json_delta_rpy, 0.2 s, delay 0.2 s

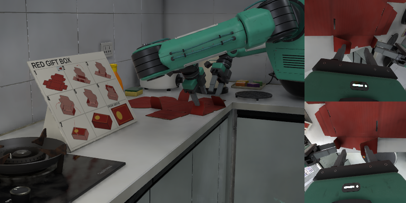R 487 -78 69, -4 57 -82, 6 -82 -57, 60. L 478 42 67, 3 -57 -82, 7 -82 57, 60. Base. Camera -484 1497 400, 63 -75 -20, -77 -64 0

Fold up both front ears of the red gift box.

{"right": {"position": {"x": 0.9, "y": -6.9, "z": 1.6}, "rotation": {"roll": -2.0, "pitch": -0.3, "yaw": 0.0}}, "left": {"position": {"x": -0.1, "y": 6.5, "z": 1.5}, "rotation": {"roll": 2.0, "pitch": 0.0, "yaw": 0.0}}}
